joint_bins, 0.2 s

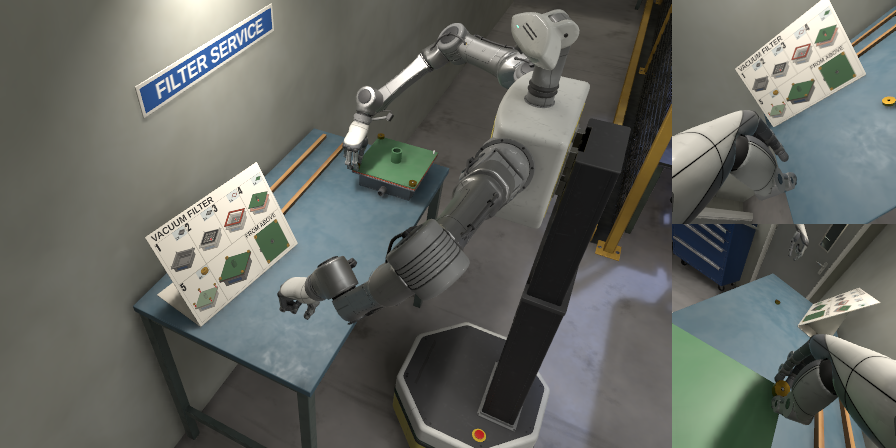R joints 70 55 -107 76 -29 37 85, 612 -206 101, -1 -1 -100, 6 100 -1, 19, tips 16 33 134, 26 68 135, 6 68 135, -11 47 60. L joints 34 108 -90 123 -13 -18 112, 421 504 174, 0 -1 -100, -100 0 0, 9, tips 16 -33 134, 16 -69 135, 7 -47 80, -11 -44 71. Torso joints 855. Base. Camera -50 1210 1250, 34 -65 -68, -88 -47 0

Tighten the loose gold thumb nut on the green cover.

144 137 98 165 128 48 204 9 128 128 128 128 128 128 128 128 128 128 128 128 128 128 128 128 128 128 128 23 128 128 128 128 128 128 128 128 128 128 128 128 128 128 128 128
